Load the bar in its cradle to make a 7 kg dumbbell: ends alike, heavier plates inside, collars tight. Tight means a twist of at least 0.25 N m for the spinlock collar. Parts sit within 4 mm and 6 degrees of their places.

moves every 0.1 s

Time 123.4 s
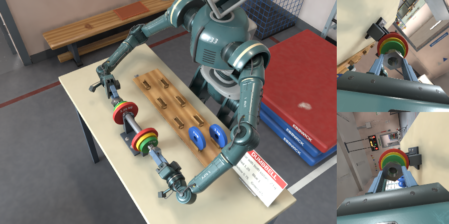C550 R441772495540500408496600498048e462758606 L486771425445501584455415471048e567730415

R500499498521500470500 L500500502473500542500e503503500
R500499498522500469500 L500500502470500545500
R500499498523500468500 L500500502470500546500
R500500498523500468500 L500500502469500546500
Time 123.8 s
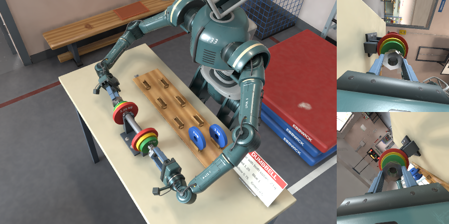C550 R441772495542509410545584529048e457752607 L486771425445501584521403514048e569732415

R500500498523500469500 L500500502469500546500
R500500499523500469500 L500500502469501546500e502504501
R500500499523500469500 L500500502469501546500
R500500499523499468500 L500500502469500546500
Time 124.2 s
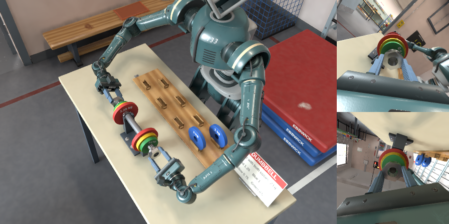C550 R441772495547515413576543549048e453745605 L486771425445500583573451548048e571735416

R500500498523499469500 L500500502469500545500
R500500499523499469500 L499500501469500545500e502504501
R500500499523499468500 L499500501469500546500
R500500499522499468500 L499500501469500546500
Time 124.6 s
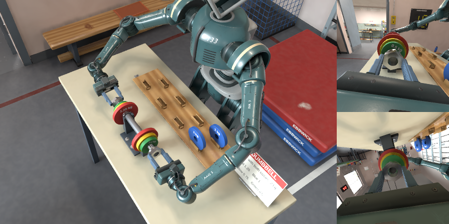C550 R441772494555517418583488554048e450741600 L486771425445500583580529553048e572737417

R500500499522499469500 L499500501471500543500
R500500499522499468500 L499500501481500527500
R500500499522499468500 L499500501493500510500
R500500499522499468500
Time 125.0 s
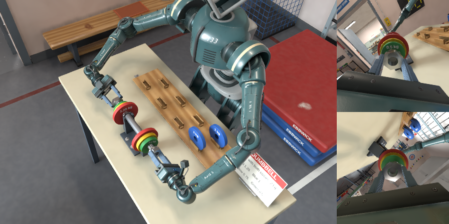C550 R441772494562514422569443545048e449740594 L486771425445500583559570539048e573740417

R500500499522499468500
R500500499522500468500
R500500499521500470500
R500500499513499481500
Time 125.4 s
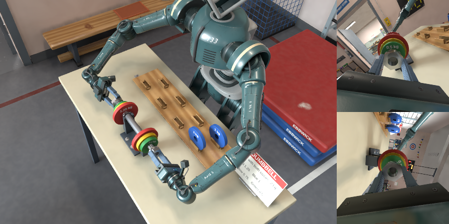C550 R441772494567505426528406518048e448740588 L486771425445500583559571539048e573740417

hold
R500500499501500499500
hold
hold
R500500499498500503515e498496499 L499500501507500489515
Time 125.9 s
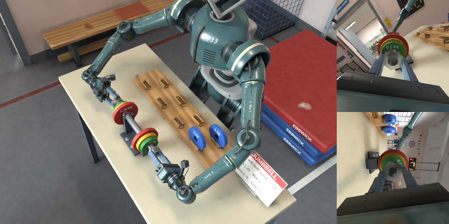C550 R441772494567504426521403514048e448740587 L486771425445500583559571539048e573740417

R500500499495500507500 L499500501515500476500e498493497
R500500499489500513500 L500501501523500464500
R500500499483500518500 L501500499528500457500
R500500499475499525500 L500500499531500453500
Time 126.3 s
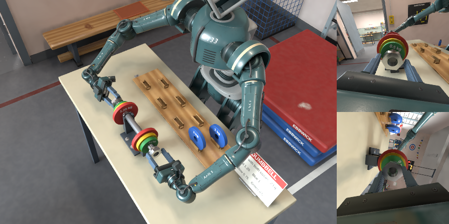C550 R441772494566506426538411526048e448739589 L486771426445501584581523553063e572737417

R500500500470499530500 L499500499532500452500e495492498
R501501500468499533500 L500501500532500452500
R501500501469500533500 L501500500531500453500
R501500500469500534500 L500500501532500452500
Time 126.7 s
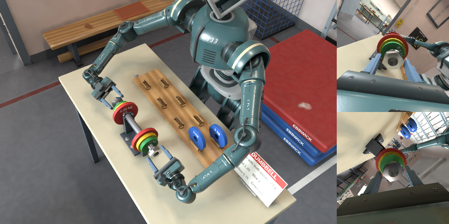C550 R441772494565504424569455557063e450743590 L486771426445500584569444546063e570734416

R500500500469500534500 L500500500532500452500e494492498
R500500501470500534500 L500499500531500452500
R500500501470500534500 L500499500531500452500
R500500500470500534500 L500500500532500453500
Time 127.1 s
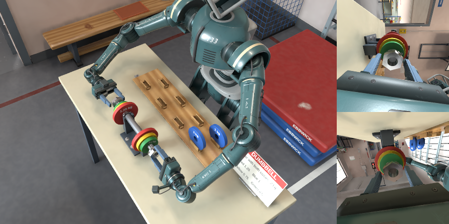C550 R441772494563504422576520562063e452747592 L486771426445500584511401508063e569731415

R501500500470500534500 L499500500532500453500
R501500500471500535500 L499500500532500452500e494493499
R500500500471500535500 L500500500529500455500
R500500500471500535500 L500500500518500472500
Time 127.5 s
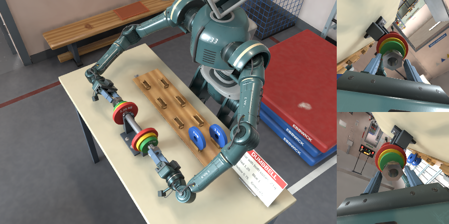C550 R441772494562503421550576542063e454750593 L485771426445500584448422466063e567729415

R500500500471500535500 L500501500507500489500
R501500500471500535500 L500500500
R501500500471500535500
R500501500471501535500
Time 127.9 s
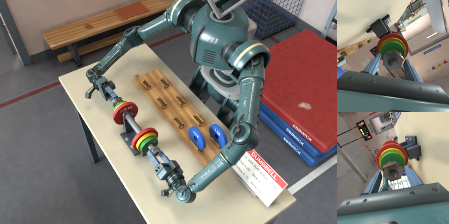C550 R442772494560502420502600504063e456754593 L485771426445500584441430461063e567729415

R500501500472501535500
R500500499472501536500
R500500499472500536500
R500500500473500536500e503505499
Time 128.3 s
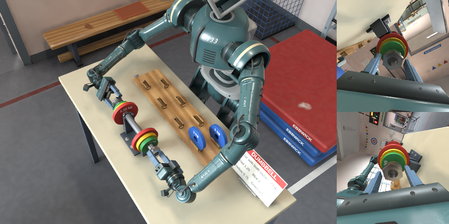C550 R441772494559501419452581466063e459758593 L485771426445500584441429461063e567729415

R500501500473501536500
R500500500473501536500
R500500500472500536500
R500500499473500536500
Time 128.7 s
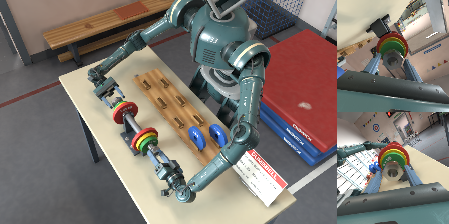C550 R441772494558501418422528445063e461761593 L485771426445500584441429461063e567729415

R500500499473501537500
R500500500473501537500
R500499500473501537500
R501500500474501537500
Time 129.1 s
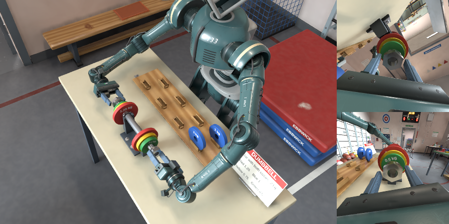C550 R441772494556501417423463448063e464764592 L485771426445500583441429461063e567729415

R500500500476501535500
R500500500485500522500
R500500499494500508500
hold
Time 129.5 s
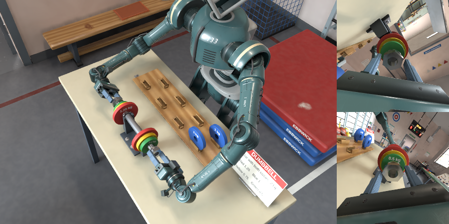C550 R441772494555501417441430460063e465766591 L485771426445500583441429461063e567729415

R500500500
R500500500501500500476 L500500500500500500476
R500500500501500498500 L500500500499500502500
R500499500504500494500 L500501500496500506500
